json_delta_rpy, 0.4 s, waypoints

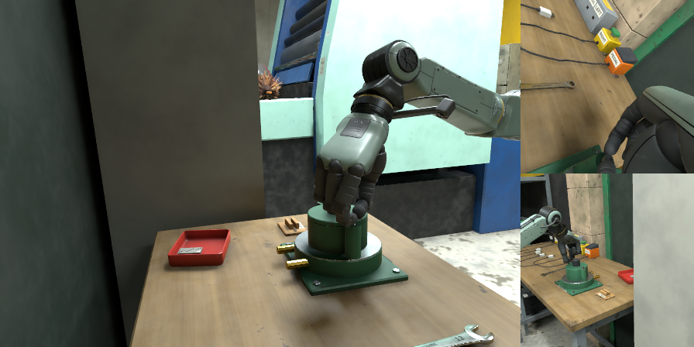R 690 156 916, 7 -8 -99, 76 64 0, 1, tips 22 41 128, 25 69 130, 8 52 86, -13 48 77. Camera 896 643 1110, -14 -97 -21, -99 15 -5

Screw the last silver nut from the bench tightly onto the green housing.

{"arm": {"position": {"x": 0.9, "y": -0.4, "z": -0.1}, "rotation": {"roll": 0.6, "pitch": 0.0, "yaw": 12.1}, "thumb": {"thumb_x": 0.0, "thumb_y": 4.0, "thumb_z": -1.0}, "index": {"index_x": 1.1, "index_y": -5.3, "index_z": -1.9}, "middle": {"middle_x": 0.0, "middle_y": 0.1, "middle_z": -6.0}, "ring": {"ring_x": 0.0, "ring_y": 0.7, "ring_z": -4.4}}}
